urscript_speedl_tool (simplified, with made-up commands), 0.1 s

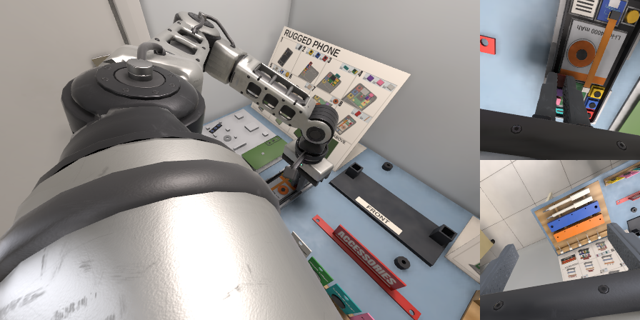R 333 -13 -256, 0 100 0, -40 0 92, 110. L 158 472 321, 0 100 0, -59 0 81, 9. Base. Head 66 49. Camera 508, 0 76 65, 100 0 0

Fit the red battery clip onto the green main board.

right: speedl(in_tool([0.000, 0.000, 0.000, 0.00, 0.00, 0.00]), a=5)
right: rq_move(0)
left: speedl(in_tool([0.000, 0.000, 0.000, 0.00, 0.00, 0.08]), a=5)
left: rq_move(224)
set_base([0.000, 0.000, 0.00])
set_head([0.00, 0.00])
